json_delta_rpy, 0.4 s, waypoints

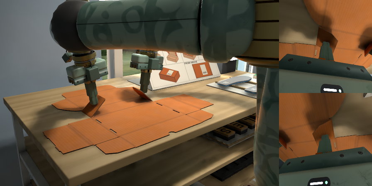R 607 -30 46, 0 16 -99, -9 -98 -16, 0. L 625 167 46, -1 -16 -99, -8 -98 16, 0. Base. Camera -51 585 322, 71 -64 -31, -67 -74 0

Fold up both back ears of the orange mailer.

{"right": {"position": {"x": 0.8, "y": 14.8, "z": -24.7}, "rotation": {"roll": -0.9, "pitch": -0.4, "yaw": 0.0}}, "left": {"position": {"x": -1.3, "y": -14.5, "z": -24.5}, "rotation": {"roll": 0.8, "pitch": -0.3, "yaw": 0.1}}, "base": {"forward": 0.0, "left": -0.1, "turn_left": 0.0}}
